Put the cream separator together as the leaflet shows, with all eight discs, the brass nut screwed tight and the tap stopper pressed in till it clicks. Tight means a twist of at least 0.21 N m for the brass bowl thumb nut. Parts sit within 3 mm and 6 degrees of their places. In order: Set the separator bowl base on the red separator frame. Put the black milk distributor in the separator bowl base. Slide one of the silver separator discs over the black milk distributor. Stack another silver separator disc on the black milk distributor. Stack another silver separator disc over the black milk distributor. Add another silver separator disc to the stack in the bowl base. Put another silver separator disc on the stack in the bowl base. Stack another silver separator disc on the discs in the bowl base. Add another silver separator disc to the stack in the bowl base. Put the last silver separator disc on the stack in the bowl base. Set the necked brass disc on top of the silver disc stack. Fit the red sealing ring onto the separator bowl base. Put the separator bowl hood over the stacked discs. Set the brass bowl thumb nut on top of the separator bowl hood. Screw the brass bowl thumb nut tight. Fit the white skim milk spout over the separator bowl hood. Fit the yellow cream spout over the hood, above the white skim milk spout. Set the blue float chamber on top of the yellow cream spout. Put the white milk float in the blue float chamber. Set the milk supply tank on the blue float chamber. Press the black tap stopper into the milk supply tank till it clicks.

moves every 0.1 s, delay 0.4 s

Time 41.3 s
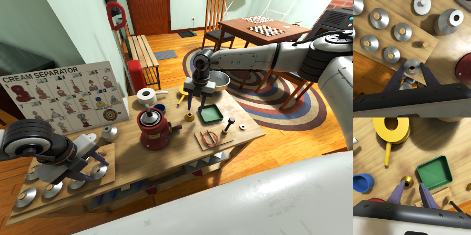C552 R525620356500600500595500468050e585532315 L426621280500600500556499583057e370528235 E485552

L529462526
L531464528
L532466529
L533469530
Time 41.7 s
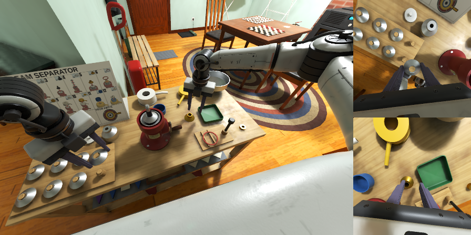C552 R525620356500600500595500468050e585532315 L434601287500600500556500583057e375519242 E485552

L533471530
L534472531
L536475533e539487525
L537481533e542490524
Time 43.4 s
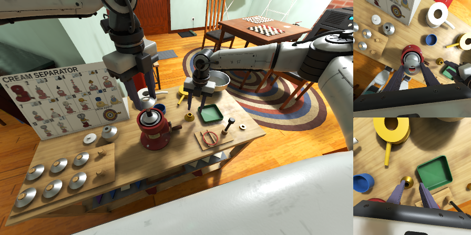C552 R525620356500600500595500468050e585532315 L474575323500600500556500583057e416505276 E485552

L500524500
L500523500
L500520500
L500516500
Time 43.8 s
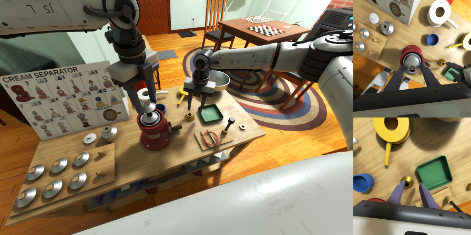C552 R525620356500600500595500468050e585532315 L474581323500600500556500583057e415507277 E485552

L500511500
L500505500
L500502500
hold
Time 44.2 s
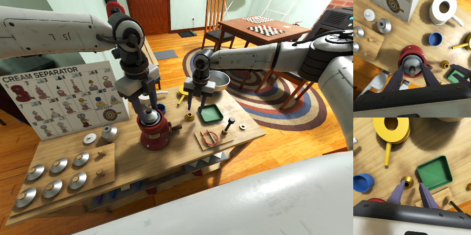C552 R525620356500600500595500468050e585532315 L474592323500600500556500583057e415513278 E485552

hold
L500502500500500500516
hold
hold
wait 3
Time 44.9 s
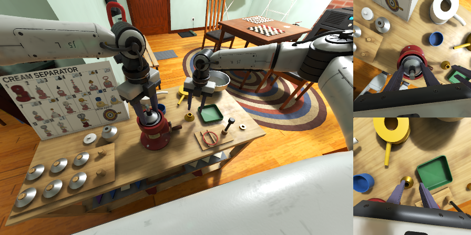C552 R525620356500600500595500468050e585532315 L474594323500600500556500583057e415513279 E485552

L500492500
L500480500
L497467499e499482493
L494456498
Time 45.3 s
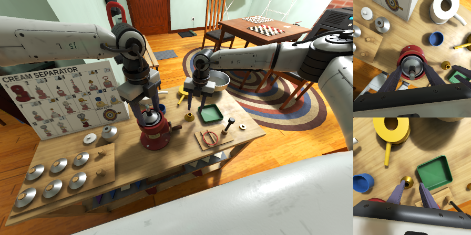C552 R525620356500600500595500468050e585532315 L474594323500600500556500583073e415514279 E485552

L486453495
L475458490
L465471485
L456487482
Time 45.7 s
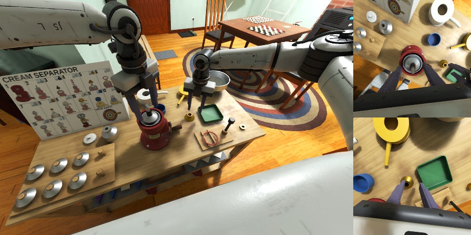C552 R525620356500600500595500468050e585532315 L473583323500600500556500583073e414509277 E485552

L452503481e462502473
L452515481e464507473
L455522482
L456527483
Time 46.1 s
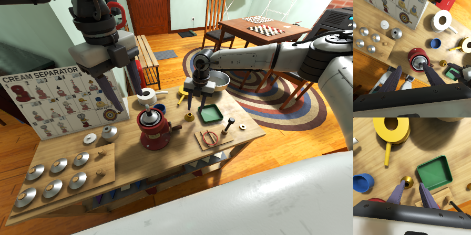C552 R525620356500600500595500468050e585532315 L458568317501600501556499583073e401502266 E485552

L458529484
L460532484
L461534484
L462536485e481516473
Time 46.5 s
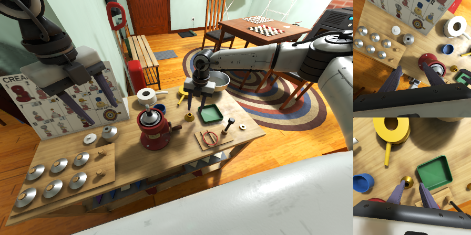C552 R525620356500600500595500468050e585532315 L437577309501600501556499583073e385508254 E485552

L464537486e485516476
L466538487
L467540487
L469542487
